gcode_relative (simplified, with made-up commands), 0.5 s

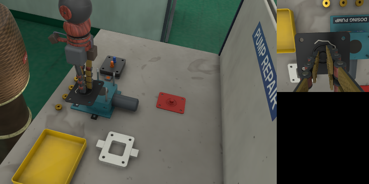R 468 -284 194, 0 1 -100, 36 93 1, 15. Camera 524 -852 737, 16 69 -71, 99 -13 10

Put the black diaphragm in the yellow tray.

G91 G1 X-59.6 Y-100.2 Z-3.5 A0.0 B0.1 C0.5 S7.2
